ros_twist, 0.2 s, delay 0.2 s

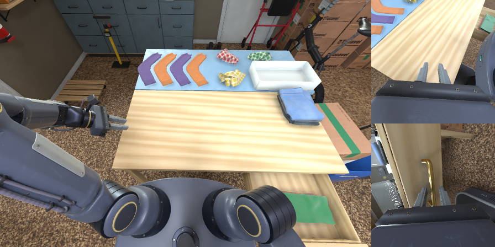R -74 -508 708, 87 0 -50, -50 0 -87, 30. L 361 270 1010, 30 -64 -71, -91 -42 0, 25. Base. Camera 39 2 1529, 54 2 -84, 3 -100 0

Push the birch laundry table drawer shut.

right_twist: {linear: {x: 0.000, y: 0.000, z: 0.000}, angular: {x: 0.00, y: 0.00, z: 0.00}}
right_gripper: {position: 0.020}
left_twist: {linear: {x: 0.000, y: 0.000, z: 0.000}, angular: {x: 0.00, y: 0.00, z: 0.00}}
left_gripper: {position: 0.025}
cmd_vel: {linear: {x: 0.000, y: 0.000}, angular: {z: 0.00}}
